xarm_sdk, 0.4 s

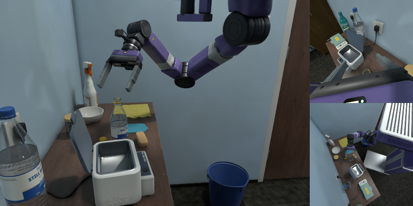R 612 362 269, -21 72 -66, 96 27 -1, 106. Camera -12 877 501, 61 -71 -35, -76 -65 -1
arm.set_servo_cartesian([612.2, 361.8, 268.7, -179.5, -48.6, 105.3])
arm.set_gripper_position(817)

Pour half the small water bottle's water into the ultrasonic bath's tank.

arm.set_servo_cartesian([624.7, 288.5, 211.8, -179.8, -47.4, 94.4])
arm.set_gripper_position(818)
